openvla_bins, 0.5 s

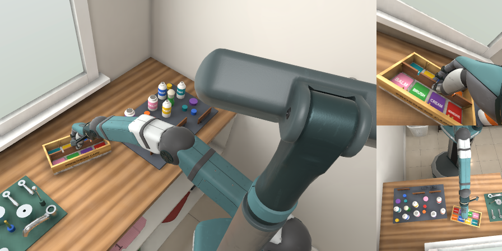R -435 76 1161, -35 70 62, -54 -69 48, 2, tips 15 39 124, 24 55 126, 7 55 125. Base. Camera 1013, 11 -66 -75

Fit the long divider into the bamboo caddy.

128 129 129 128 128 128 2 127 125 129 128 130 128 128 130 130 128 128 128
